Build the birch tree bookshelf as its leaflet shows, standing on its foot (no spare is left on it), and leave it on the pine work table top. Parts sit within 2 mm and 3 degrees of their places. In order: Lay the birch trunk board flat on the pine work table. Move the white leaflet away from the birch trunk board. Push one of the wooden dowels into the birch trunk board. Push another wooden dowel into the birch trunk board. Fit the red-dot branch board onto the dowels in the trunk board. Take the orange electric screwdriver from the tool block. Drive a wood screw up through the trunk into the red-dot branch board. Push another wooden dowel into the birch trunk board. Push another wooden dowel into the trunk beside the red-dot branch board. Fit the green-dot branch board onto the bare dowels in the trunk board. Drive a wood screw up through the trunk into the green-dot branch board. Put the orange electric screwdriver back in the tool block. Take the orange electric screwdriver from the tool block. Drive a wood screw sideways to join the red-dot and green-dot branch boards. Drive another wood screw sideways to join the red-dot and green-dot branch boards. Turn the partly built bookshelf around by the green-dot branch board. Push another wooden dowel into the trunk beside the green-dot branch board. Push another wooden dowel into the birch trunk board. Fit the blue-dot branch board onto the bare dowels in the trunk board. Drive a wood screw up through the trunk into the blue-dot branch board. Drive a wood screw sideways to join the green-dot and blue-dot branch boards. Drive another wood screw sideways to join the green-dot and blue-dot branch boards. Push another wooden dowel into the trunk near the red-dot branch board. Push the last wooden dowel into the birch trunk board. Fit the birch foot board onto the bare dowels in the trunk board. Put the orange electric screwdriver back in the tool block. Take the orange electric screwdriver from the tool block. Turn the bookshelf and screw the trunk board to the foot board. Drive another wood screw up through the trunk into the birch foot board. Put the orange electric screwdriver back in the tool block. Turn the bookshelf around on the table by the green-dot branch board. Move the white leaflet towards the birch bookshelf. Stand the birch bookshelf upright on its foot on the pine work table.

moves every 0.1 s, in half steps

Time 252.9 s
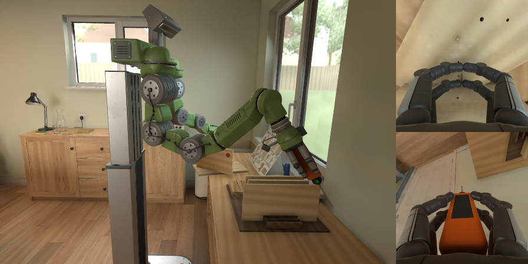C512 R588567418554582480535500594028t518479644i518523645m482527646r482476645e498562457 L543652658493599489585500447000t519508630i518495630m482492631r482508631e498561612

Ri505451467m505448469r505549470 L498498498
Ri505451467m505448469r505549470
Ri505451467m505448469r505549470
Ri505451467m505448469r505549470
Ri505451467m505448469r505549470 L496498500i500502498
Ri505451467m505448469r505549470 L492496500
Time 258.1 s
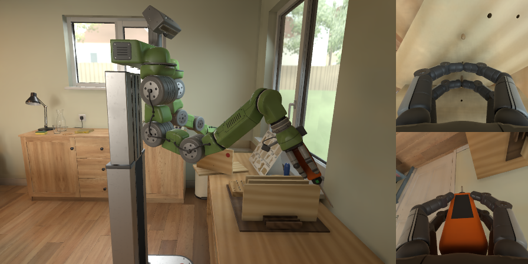C512 R588567418554582480535500594028t518479644i518523645m482527646r482476645e498562457 L540654658493599490585500447000t519508630i518495630m482492631r482508631e496564611

Ri505451467m505448469r505549470
Ri505451467m505448469r505549470
Ri505451467m505448469r505549470
Rt499535480i505451467m505448469r505549470 L498496500i500502498
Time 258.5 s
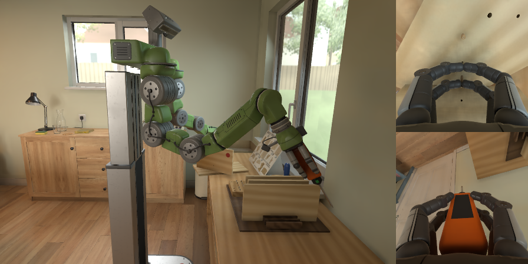C512 R588567418554582480535500594028t518479644i518523645m482527646r482476645e498562457 L540654658493599490585500447000t519508630i518495630m482492631r482508631e496564611

Ri505451467m505448469r505549470 L498494500
Ri505451467m505448469r505549470 L498490500
Ri505451467m505448469r505549470 L500488500i500502499
Ri505451467m505448469r505549470 L502488500
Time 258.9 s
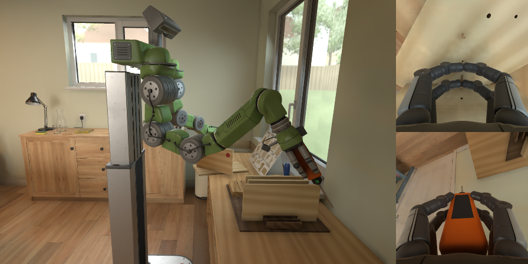C512 R588567418554582480535500594028t518479644i518523645m482527646r482476645e498562457 L540652658493599490585500447000t519508630i518495630m482492631r482508631e496564611

Ri505451467m505448469r505549470 L504490500
Ri505451467m505448469r505549470 L508492502
Ri505451467m505448469r505549470 L510494502
Ri505451467m505448469r505549470 L508498502
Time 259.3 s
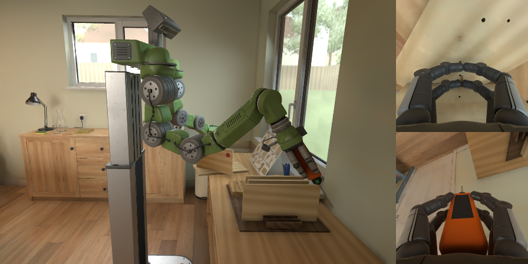C512 R588567418554582480535500594028t518479644i518523645m482527646r482476645e498562457 L542651659493599490585500447000t519508630i518495630m482492631r482508631e497563611

Ri504451467m505448469r505549470 L504498500
Ri504451467m505448469r505549470
Ri504451467m505448469r505549470 L498498500
Ri504451467m505448469r505549470 Li500503499
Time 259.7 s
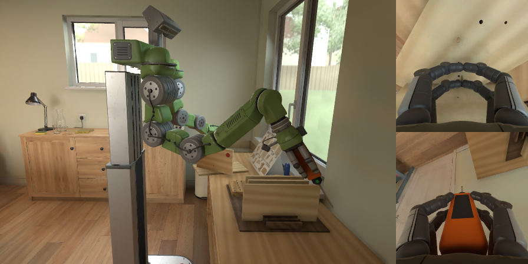C512 R588567418554582480535500594028t518479644i518523645m482527646r482476645e498562457 L543651659493599490585500447000t519508630i518495630m482492631r482508631e498562612

Ri504451467m505448469r505549470
Ri504451467m505448469r505549470
Ri504451467m505448469r505549470 L496500498
Ri504451467m505448469r505549470 L492500498i500502498
Ri504451467m505448469r505549470 L490500498500498498500
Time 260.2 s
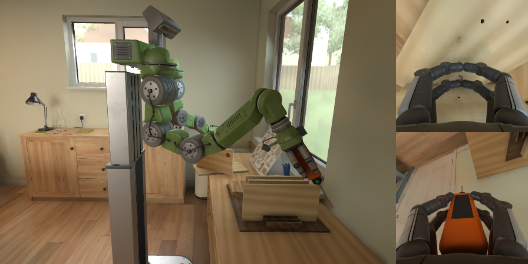C512 R588567418554582480535500594028t518479644i518523645m482527646r482476645e498562457 L542651659494599490585500447000t519508630i518495630m482492631r482508631e498563612

Ri504451467m505448469r504549470 L488498496
Ri504451467m505448469r504549470 L488500496i500502499
Ri504451467m504448469r504549470 L490504498
Ri504451467m504448469r504549470 L494504500
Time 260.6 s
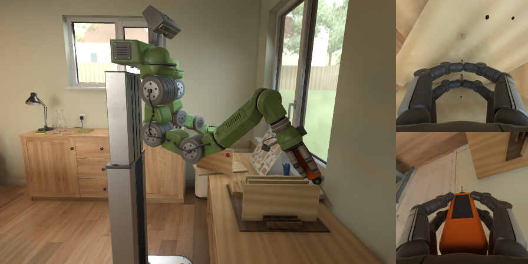C512 R588567418554582480535500594028t518479644i518523645m482527646r482476645e498562457 L541651658494599490585499448000t519508630i518495630m482492631r482508631e496563610

Ri504451467m504448469r504549470 L496506500
Ri504451467m504448469r504549470 L498506500
Ri504451467m504448469r504549470 L500504500
Ri504451467m504448469r504549470 L498504498
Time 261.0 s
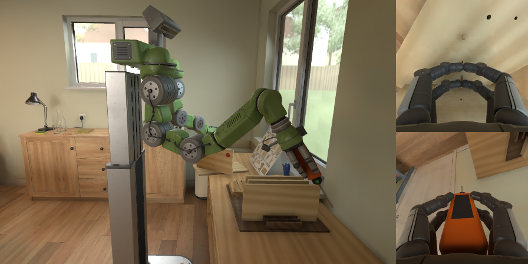C512 R588567418554582480535500594028t518479644i518523645m482527646r482476645e498562457 L541653659494599490585499448000t519508630i518495630m482492631r482508631e496564611

Ri504451467m504448469r504549470
Ri504451467m504448469r504549470 L498502498i500503499
Ri504451467m504448469r504549470
Ri504451467m504448469r504549470 L498500500
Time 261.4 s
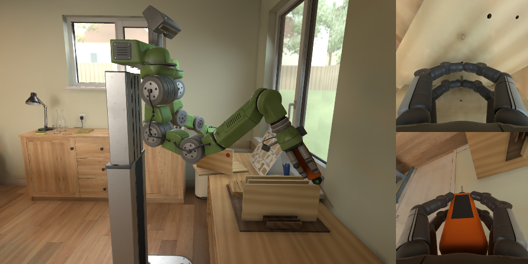C512 R588567418554582480535500594028t518479644i518523645m482527646r482476645e498562457 L541654658494599490585499448000t519508630i518495630m482492631r482508631e496564611

Ri504451467m504448469r504549470
Ri504451467m504448469r504549470
Ri504451467m504448469r504549470 Li500502498
Ri504451467m504448469r504549470
Ri504451467m504448469r504549470 L498500500
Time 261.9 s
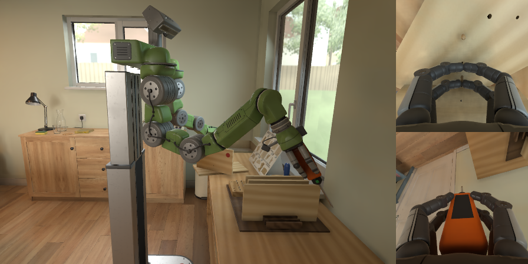C512 R588567418554582480535500594028t518479644i518523645m482527646r482476645e498562457 L540654658494599490585499448000t519508630i518495630m482492631r482508631e496564611

Ri504451467m504448469r504549470 L498502500i500502499
Ri504451467m504448469r504549470
Ri504451467m504448469r504549470 L498502498
Ri504451467m504448469r504549470 Lt500500499i500500499m500501498r500499499
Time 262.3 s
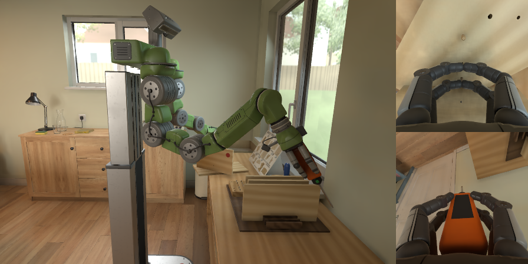C512 R588567418554582480535500594028t518479644i518523645m482527646r482476645e498562457 L541654659494599490585499448000t519508630i518495630m482494631r482506630e496564611

Ri504451467m504448469r504549470 Lt500503500i500496500m500497499r500503500
Ri504451467m504448469r504549470 L498498500t500506500i500491500m500493500r500507500
Ri504451467m504448469r504549470 Lt500506501i500491501m500493501r500508501
Ri504451467m504448469r504549470
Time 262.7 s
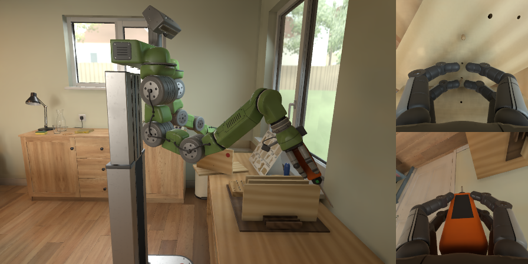C512 R588567418554582480535500594028t518479644i518523645m482527646r482476645e498562457 L541654658494599490585499448011t519514630i518487630m482487631r482513631e496564611

Ri504451467m504448469r504549470
Ri504451467m504448469r504549470 Li500499500r500501500
Ri504451467m504448469r504549470 Lm500499500
Ri504451467m504448469r504549470 L496496498
Ri504451467m504448469r504549470 L494492494
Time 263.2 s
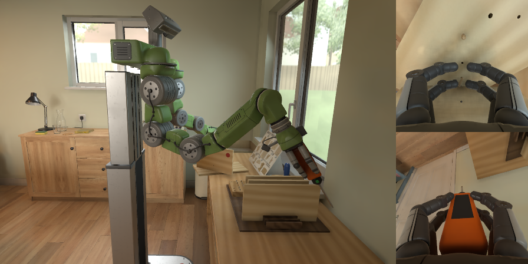C512 R588567418554582480535500594028t518479644i518523645m482527646r482476645e498562457 L540654658494599490585499448014t519515631i518486631m482486631r482514631e496564611

Ri504451467m504448469r504549470 L494488492
Ri504451467m504448469r504549470 L494486492
Ri504451467m504448469r504549470 L494490494
Ri504451467m504448469r504549470 L496492496
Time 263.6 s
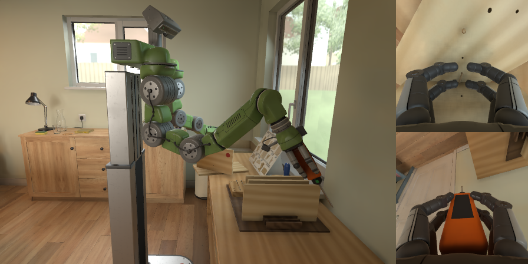C512 R588567418554582480535500594028t518479644i518523645m482527646r482476645e498562457 L539652657494599490585499448014t519515631i518486630m482485631r482514631e495564609

Ri504451467m504448469r504549470
Ri504451467m504448469r504549470 L498498498
Ri504451467m504448469r504549470 Lt500498500i500501500m500501500r500499500
Ri504451467m504448469r504549470 Lt500495500i500505500m500505500r500495500
Ri504451467m504448469r504549470 Lt500495500
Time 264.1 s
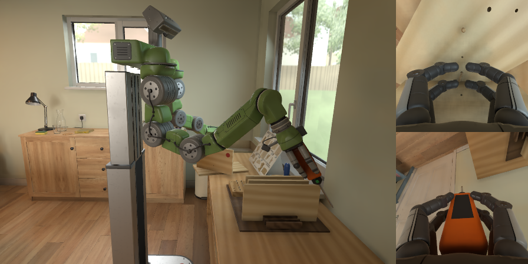C512 R588567418554582480535500594028t518479644i518523645m482527646r482476645e498562457 L539652657494599490585499448009t519512631i518488631m482488631r482512631e494564609

Ri504451467m504448469r504549470 Lt500496500i500505500m500505500r500495500
Ri504451467m504448469r504549470 Lt500496500i500505500m500505500r500495500
Ri504451467m504448469r504549470 L498498500t500496500i500505500m500505500r500495500
Ri503451467m504448469r504549470 Li500505500m500505500r500495500
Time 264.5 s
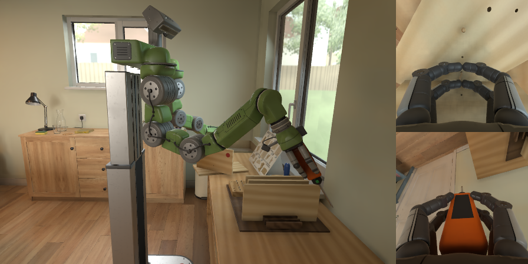C512 R588567418554582480535500594028t518479644i518523645m482527646r482476645e498562457 L539652657494599490585499448000t519507631i518493631m482493631r482507631e494564609

Ri503451467m504448469r504549470 L498502500t500500499i500501499m500502499r500499499
Ri503451467m504448469r504549470 L498506500t500496497i500507496m500507495r500493495
Ri503451467m504448469r504549470 L498510500t500498498i500504498m500505497r500495497
Ri503451467m504448469r504549470 L498512500t500495497i500508496m500508495r500491495
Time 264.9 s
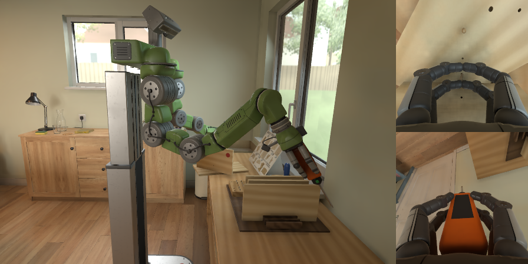C512 R588567418554582480535500594028t518479644i518523645m482527646r482476645e498562457 L539653657494599490585499448000t519507630i518495630m482494630r482506630e495564609

Ri503451467m504448469r504549470 L498512498t500498500i500503499m500504499r500496499
Ri503451467m504448469r504549470 L498510498t500498499m500503498
Ri503451467m504448469r503549470 L500508500r500497498
Ri503451467m504448469r503549470 L498508500t500498499i500502498r500497498
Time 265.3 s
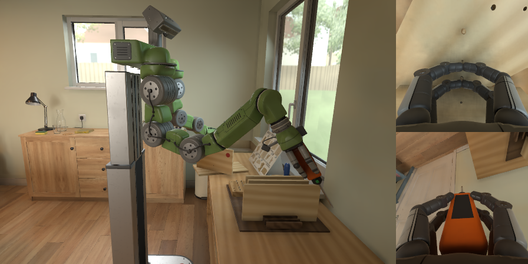C512 R588567418554582480535500594028t518479644i518523645m482527646r482476645e498562457 L539656657494599489585499448000t519507631i518495631m482494631r482506631e495565610

Ri503451467m503448469r503549470
Ri503451467m503448469r503549470 L498502500t500499499m500503498
Ri503451468m503448469r503549470
Ri503451468m503448469r503549470
Ri503451467m503448469r503549470 L498500498r500498498
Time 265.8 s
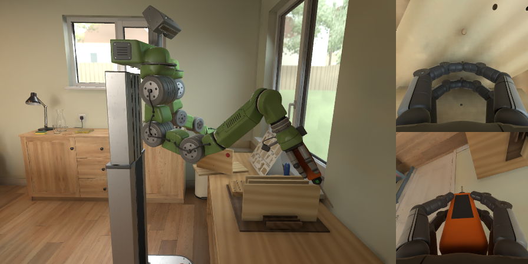C512 R588567418554582480535500594028t518479644i518523645m482527646r482476645e498562457 L539657657494599490585499448000t519507630i518494630m482493631r482506631e495565610

Ri503451467m503448469r503549470
Ri503451467m503448469r503549470
Ri503451468m503448469r503549470 L498498500
Ri503451468m503448469r503549470 L498496500
Ri503451467m503448469r503549470 L498490500m500502499
Ri503451467m503448469r503549470 L498484500
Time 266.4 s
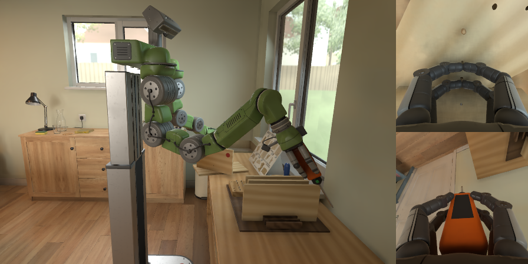C512 R588567418554582480535500594028t518479644i518523645m482527646r482476645e498562457 L539656657494599490585499448000t519507630i518494630m482494630r482506630e495565610

Ri503451467m503448469r503549470 L498480502
Ri503451468m503448469r503549470 L500478502
Ri503451468m503448469r503549470 L500476502
Ri503451468m503448469r503549470 L498480502
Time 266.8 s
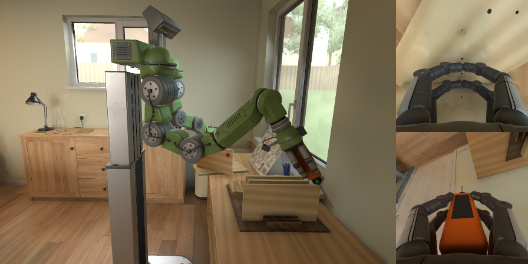C512 R588567418554582480535500594028t518479644i518523645m482527646r482476645e498562457 L540652657494599490585499448000t519507630i518494630m482494630r482506630e495564609

Ri503451467m503448469r503549470 L500486502
Ri503451467m503448469r503549470 L498490500i500502499r500498499
Ri503451467m503448469r503549470 Lt500502500i500498500m500498500r500502500
Rt500535481i503451468m503448469r503549470 Lt500507500i500492500m500492500r500508500
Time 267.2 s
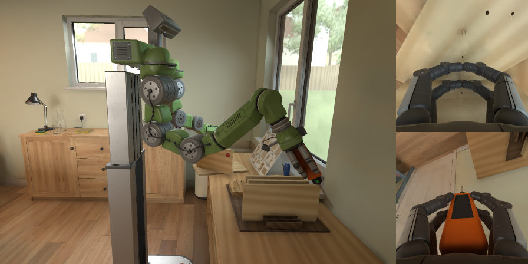C512 R588567418554582480535500594028t518479644i518523645m482527646r482476645e498562457 L540650657494599490585499448000t519508630i518494630m482493630r482507630e495563609

Ri503451468m503448469r503549470 Lt500509500i500490500m500489500r500511500
Ri503451468m503448469r503549470
Ri503451467m503448469r503549469 Lm500495500r500505500
Ri503451467m503448469r503549469
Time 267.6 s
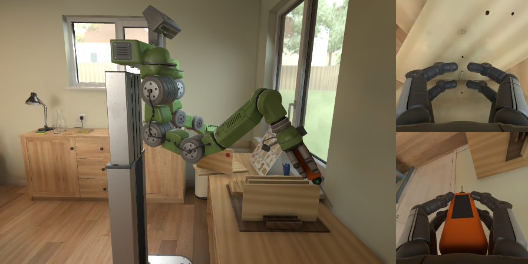C512 R588567418554582480535500594028t518479644i518523645m482527646r482476645e498562457 L540650657494599490585499448016t519516630i518484630m482483630r482517630e495563609

Ri503451467m503448469r503549469
Ri503451467m503448469r503549469 Lt500499500m500501500r500499500
Ri503451467m503448469r503549469
Ri503451467m503448469r503549469
Ri503451467m503448469r503549469
Ri503451467m503448469r503549469
Ri503451467m503448469r503549469
Ri503451467m503448469r503549469 L498504498502502498500
Ri503451467m503448469r503549469 L498508496504504498500
Ri503451467m503448469r503549469 L496512494506506496500
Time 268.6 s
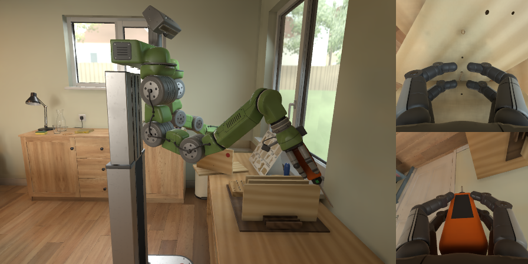C512 R588567418554582480535500594028t518479644i518523645m482527646r482476645e498562457 L540651657495599490585499447016t519516630i518484630m482484630r482516630e494564608

Ri503451467m503448469r503549469 L494514494508506494500
Ri503451467m503448469r503549469 L494516494508506494500
Ri503451467m503448469r503549469 L496514494508506496500
Ri503451467m503448469r503549469 L496508496506504496500
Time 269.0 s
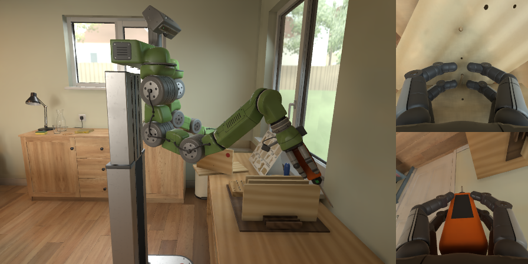C512 R588567418554582480535500594028t518479644i518523645m482527646r482476645e498562457 L539654656498600496582500443016t519516630i518484630m482484630r482516630e491567604

Ri503451467m503448469r503549469 L496506498504502498500
Ri503451467m503448469r503549469
Ri503451467m503448469r503549469
Ri503451467m503448469r503549469
Ri503451467m503448469r503549469
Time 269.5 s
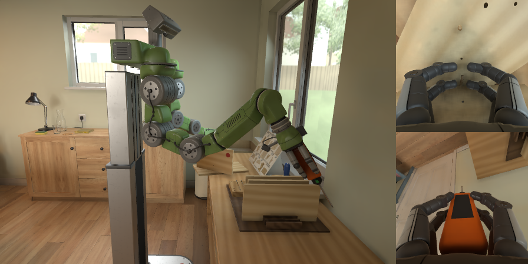C512 R588567418554582480535500594028t518479644i518523645m482527646r482476645e498562457 L539655656499600498581500442016t519516630i518484630m482484630r482516630e490568603

Ri503451467m503448469r503549469
Ri503451467m503448469r503549469 L498502498500502500500
Ri503451467m503448469r503549469 L498504498
Ri503451467m503448469r503549469 L500506500500502498500
Ri503451467m503448469r503549469 L500506500
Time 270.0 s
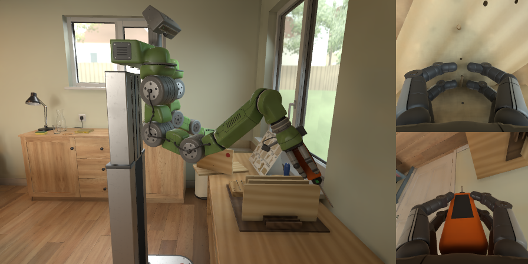C512 R588567418554582480535500594028t518479644i518523645m482527646r482476645e498562457 L539656656499600498581500441016t519516630i518484630m482484630r482516630e490568603

Ri503451467m503448469r503549469 L498508500500502500500
Ri503451467m503448469r503549469 L498506498
Ri503451467m503448469r503549469 L498504500
Ri503451467m503448469r503549469 L498502500
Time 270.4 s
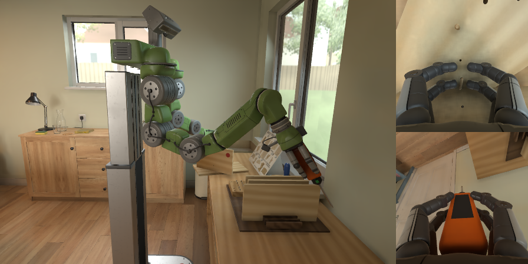C512 R588567418554582480535500594028t518479644i518523645m482527646r482476645e498562457 L539658656499600498580500440016t519516630i518484630m482484630r482516630e491569603

Ri503451467m503448469r503549469
Ri503451467m503448469r503549469
Ri503451467m503448469r503549469
Ri503451467m503448469r503549469
Ri503451467m503448469r503549469
Ri503451467m503448469r503549469 L498500500
Ri503451467m503448469r503549469
Ri503451467m503448469r503549469 L498502500
Ri503451467m503448469r503549469
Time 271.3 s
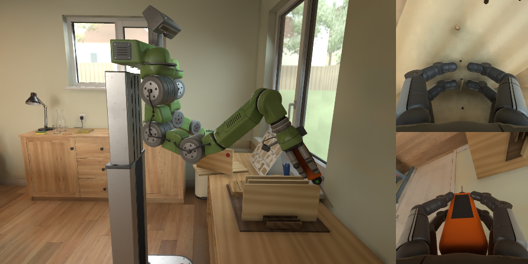C512 R588567418554582480535500594028t518479644i518523645m482527646r482476645e498562457 L539658656499600498580500440016t519516630i518484630m482484630r482516630e491569603

Ri503451467m503448469r503549469 L498502498
Ri503451467m503448469r503549469 L498502498
Ri503451467m503448469r503549469
Ri503451467m503448469r503549469 Li500501501
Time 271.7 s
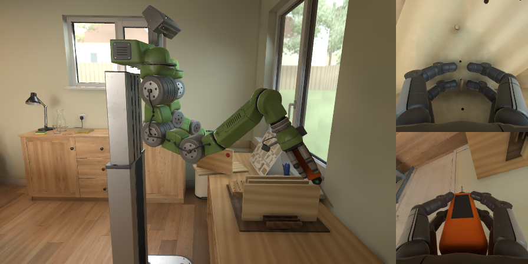C512 R588567418554582480535500594028t518479644i518523645m482527646r482476645e498562457 L539658656499600499580500440015t518515630i518485630m482484630r482516630e491569603

Ri503451467m503448469r503549469 Lt499500501
Ri503451467m503448469r503549469
Ri503451467m503448469r503549469
Ri503451467m503448469r503549469 Lt500496500i500505500m500505500r500496500
Ri503451467m503448469r503549469
Ri503451467m503448469r503549469 Lt500496500i500505500r500496500
Ri503451467m503448469r503549469 Lt500497500i500505500m500505500r500496500
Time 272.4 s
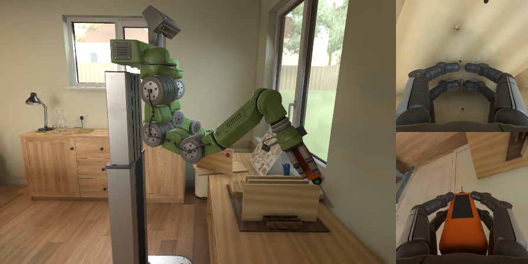C512 R588567418554582480535500594028t518479644i518523645m482527646r482476645e498562457 L539658656499600499580500440006t518511630i518489630m482488630r482513630e491569603

Ri503451467m503448469r503549469 Li500504500m500505500r500496500
Ri503451467m503448469r503549469 Lt500497500i500504500r500496500
Ri503451467m503448469r503549469 Lt500497500i500504500m500505500r500496500
Ri503451467m503448469r503549469 L498502500t500497501m500500501r500500501
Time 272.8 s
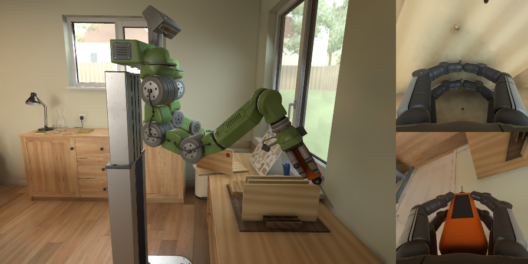C512 R588567418554582480535500594028t518479644i518523645m482527646r482476645e498562457 L539658656499600499580500440000t518508630i518493630m482492631r482509630e491569603

Ri503451467m503448469r503549469 Lt500496501i500503501r500501500
Ri503451467m503448469r503549469 Lt500501500i500501500m500502499r500498499
Ri503451467m503448469r503549469 L496502500t500499498i500504497m500505497r500495497
Ri503451467m503448469r503549469 Lt500499498i500505497m500506497r500494497
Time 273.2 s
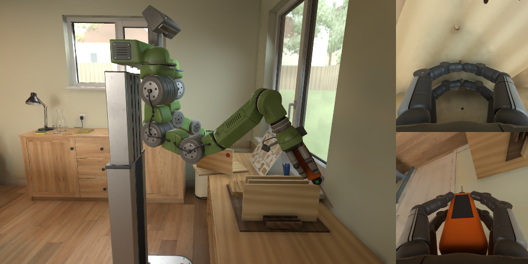C512 R588567418554582480535500594028t518479644i518523645m482527646r482476645e498562457 L539658656499600499580500440000t518508630i518494630m482493631r482509630e491569603

Ri503451467m503448469r503549469 Lm500506497
Ri503451467m503448469r503549469
Ri503451467m503448469r503549469
Ri503451467m503448469r503549469
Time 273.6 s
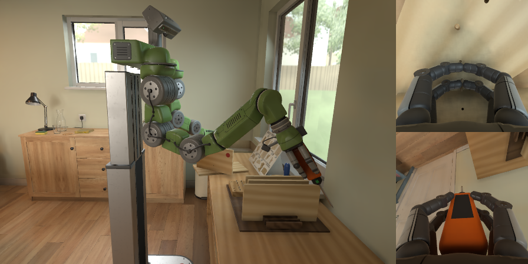C512 R588567418554582480535500594028t518479644i518523645m482527646r482476645e498562457 L539658656499600498580500440000t518507630i518495630m482493630r482509630e491569603

Ri503451467m503448469r503549469
Ri503451467m503448469r503549469 L498502500
Ri503451467m503448469r503549469
Ri503451467m503448469r503549469
Ri503451467m503448469r503549469
Ri503451467m503448469r503549469
